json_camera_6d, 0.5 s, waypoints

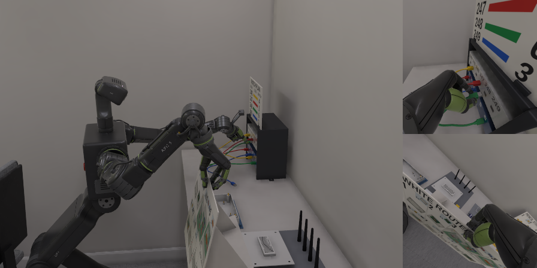R 24 149 1227, -25 93 26, 94 18 27, 0, tips 15 36 124, 21 49 125, 4 48 124, -12 46 120, -28 48 109. L 232 38 2154, 67 67 33, 13 33 -93, 2, tips 16 -35 125, 16 -59 126, 7 -45 62, -10 -43 56, -22 -42 51. Base. Camera 905, -2 -95 -32
{"right": {"position": [0.024, 0.149, 1.227], "rotation": [-0.208, -0.314, 0.926, 0.945, 0.181, 0.274], "gripper": 0.000, "thumb": [0.015, 0.036, 0.124], "index": [0.021, 0.049, 0.125], "middle": [0.004, 0.048, 0.124], "ring": [-0.012, 0.046, 0.120], "little": [-0.028, 0.048, 0.109]}, "left": {"position": [0.232, 0.038, 2.154], "rotation": [0.734, -0.666, -0.131, 0.135, 0.332, -0.934], "gripper": 0.002, "thumb": [0.016, -0.035, 0.125], "index": [0.016, -0.059, 0.126], "middle": [0.007, -0.045, 0.062], "ring": [-0.010, -0.043, 0.056], "little": [-0.022, -0.042, 0.051]}, "base": [0.000, 0.000, 0.000]}

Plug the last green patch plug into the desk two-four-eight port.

{"right": {"position": [0.024, 0.148, 1.227], "rotation": [-0.208, -0.314, 0.926, 0.944, 0.182, 0.274], "gripper": 0.000, "thumb": [0.014, 0.063, 0.112], "index": [0.019, 0.031, 0.117], "middle": [0.005, 0.044, 0.122], "ring": [-0.011, 0.042, 0.118], "little": [-0.028, 0.048, 0.109]}, "left": {"position": [0.238, 0.037, 2.156], "rotation": [0.806, -0.578, -0.130, 0.094, 0.341, -0.935], "gripper": 0.000, "thumb": [0.017, -0.049, 0.120], "index": [0.018, -0.044, 0.120], "middle": [0.007, -0.045, 0.062], "ring": [-0.011, -0.044, 0.056], "little": [-0.021, -0.041, 0.051]}, "base": [0.000, 0.000, 0.000]}
